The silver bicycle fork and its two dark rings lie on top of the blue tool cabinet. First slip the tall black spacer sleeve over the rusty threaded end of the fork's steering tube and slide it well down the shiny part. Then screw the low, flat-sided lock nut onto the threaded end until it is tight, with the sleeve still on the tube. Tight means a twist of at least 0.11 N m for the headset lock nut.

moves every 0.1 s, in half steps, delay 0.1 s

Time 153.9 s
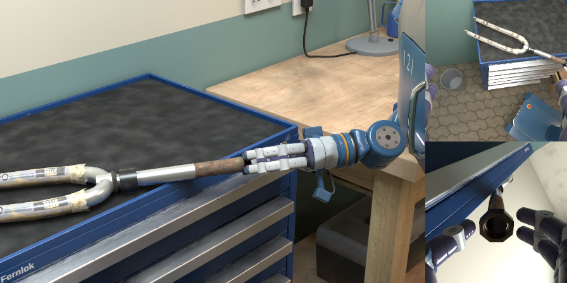C525 R516618490402502479518458411044t500469645i512530646m488530646e639583541 L462511383466574558584496554126t500575645i512426647m488426647e568475353

R506502503611498522500
R507502505609498523500
R507502505609498523500
R506504506611498522500
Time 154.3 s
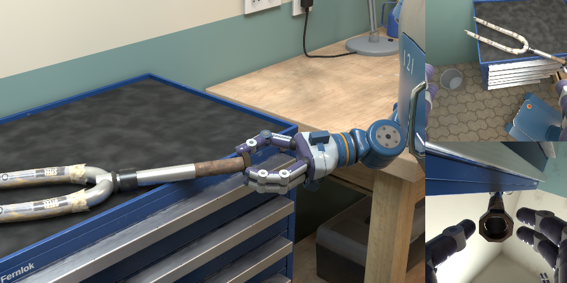C525 R516618490402502479520541411044t500469645i512530646m488530646e639582541 L462511383466574558584496554126t500575645i512426647m488426647e568475353

R505502504609498523500
R506502503609498523500
R507502505609498523500
R507502505611496522500
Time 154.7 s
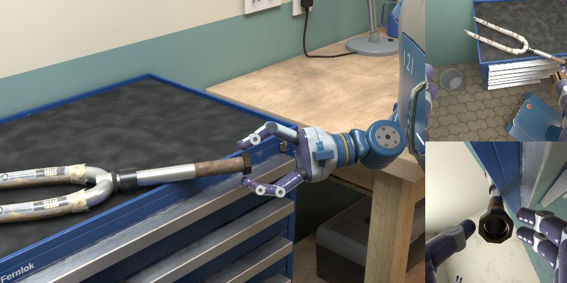C525 R516618490402503479508595471044t500469645i512530646m488530646e639583541 L462511383466574558584496554126t500575645i512426647m488426647e568475353

R507502505612498524500
R506502506610498525500
R506502503611498522500
R506502503611498522500
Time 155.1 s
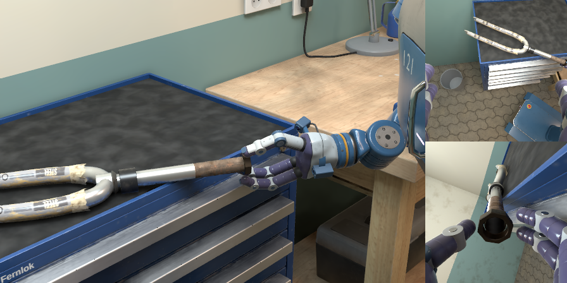C525 R516618490402503479491585552044t500469645i512530646m488530646e639582541 L462511383466574558584496554126t500575645i512426647m488426647e568475353

R507502505609498523500
R507502505609496523500
R507502505609496523500
R506502506602498523500
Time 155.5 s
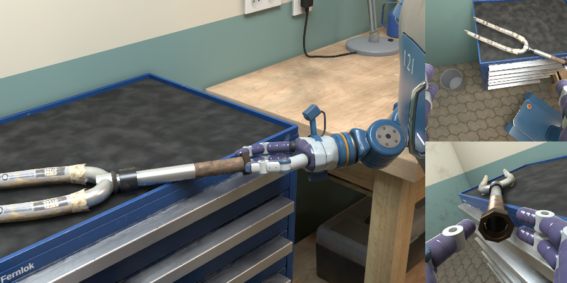C525 R516618490402503479479516597044t500469645i512530646m488530646e638582542 L462511383466574558584496554126t500575645i512426647m488426647e568475353

R505502504563500515500
R506502503523500503500
R506502503504500500500
hold
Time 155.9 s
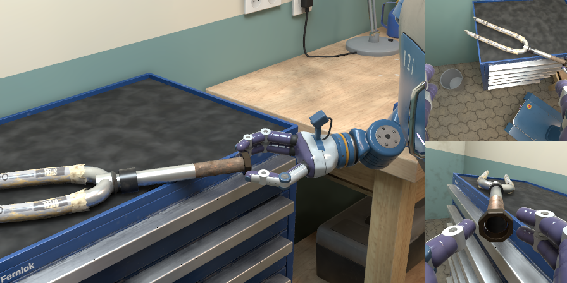C525 R516618490402503479479477595044t500469645i512530646m488530646e639582542 L462511383466574558584496554126t500575645i512426647m488426647e568475353

hold
R507502505
Rt500504500i500496500m500496500
hold
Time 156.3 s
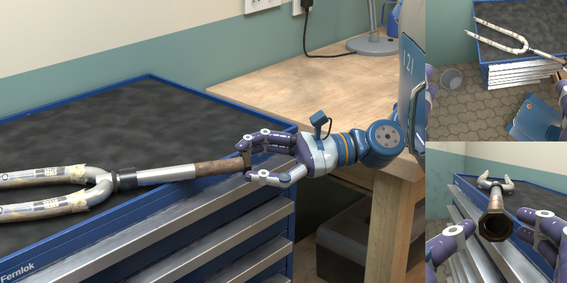C525 R516618490402503479479477595044t500469645i512530646m488530646e638582542 L462511383466574558584496554126t500575645i512426647m488426647e568475353

Rt500504500i500496500m500496500
Rt500504500i500496500m500496500
Rt500504500i500496500m500496500
Rt500504500i500496500m500496500
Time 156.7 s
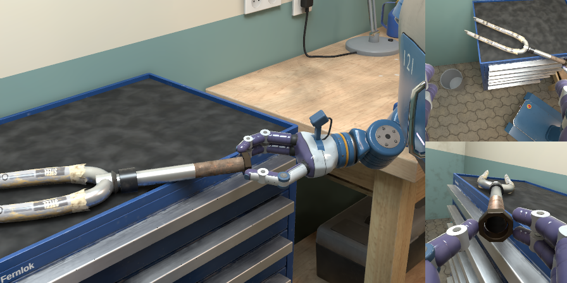C525 R516618490402503479479477595034t500474645i512525646m488525646e638582542 L462511383466574558584496554126t500575645i512426647m488426647e568475353

Rt500499500i500496500m500496500
Rt500501500i500501500m500501500
Rt500509498i500495499m500495499
Rt500518495i500489497m500489497
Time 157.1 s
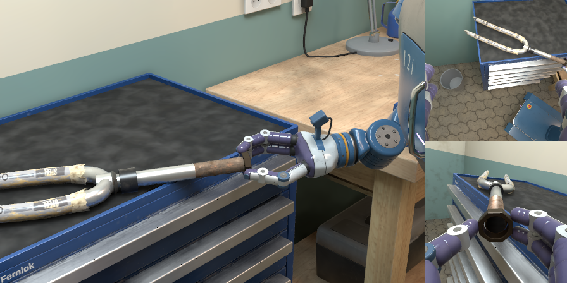C525 R516618490402503479479477595033t500474645i512524646m488524646e638582542 L462511383466574558584496554126t500575645i512426647m488426647e568475353

R506502503493500499500t500522492i500484495m500484495
R507500505456502490500i500484495
R506496506414504482500t500521491i500483494m500482494
R507496505395504476500t500521492
